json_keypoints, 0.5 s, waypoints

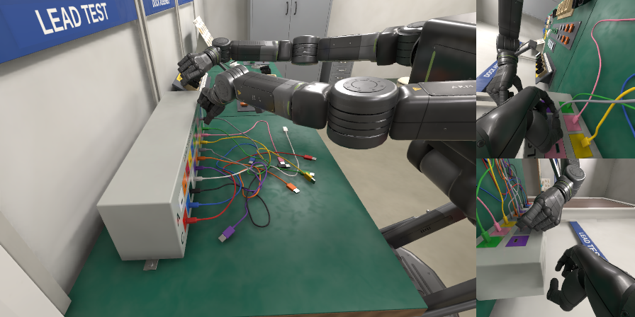R 736 -308 173, 80 29 -52, -9 92 37, 6, tips 17 31 106, 18 62 108, 6 43 74, -10 40 66, -21 39 59. L 653 -212 89, 56 -12 -82, 5 99 -12, 3, tips 17 -35 106, 18 -62 108, 7 -45 63, -10 -43 56, -22 -42 51. Base. Camera 569 512 431, -2 -83 -56, -100 4 -2
{"right": {"points": [640.0, -342.7, 235.7, 737.5, -319.8, 168.2, 735.0, -295.5, 178.0], "thumb": [17.2, 31.5, 106.4], "index": [17.8, 62.4, 107.8], "middle": [6.0, 43.3, 73.9], "ring": [-9.6, 40.2, 66.1], "little": [-21.4, 38.7, 59.3]}, "left": {"points": [586.3, -196.7, 187.7, 653.7, -200.1, 87.8, 652.6, -223.0, 90.5], "thumb": [17.2, -35.3, 106.4], "index": [18.3, -61.6, 108.4], "middle": [6.5, -45.1, 62.7], "ring": [-10.1, -42.9, 56.0], "little": [-21.9, -42.1, 50.9]}, "base": [0.0, 0.0, 0.000]}

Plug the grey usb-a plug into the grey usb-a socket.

{"right": {"points": [640.0, -342.8, 235.6, 737.4, -319.8, 168.1, 735.0, -295.7, 177.9], "thumb": [17.4, 30.9, 106.5], "index": [17.9, 62.5, 107.5], "middle": [5.7, 43.3, 73.5], "ring": [-9.6, 40.3, 66.3], "little": [-20.9, 38.8, 58.9]}, "left": {"points": [588.1, -197.1, 187.3, 655.3, -202.0, 87.5, 654.4, -221.8, 89.8], "thumb": [20.6, -63.0, 83.6], "index": [25.1, -30.2, 83.1], "middle": [6.5, -45.1, 62.6], "ring": [-10.3, -43.1, 55.9], "little": [-21.6, -41.3, 50.8]}, "base": [-0.1, 0.0, 0.000]}
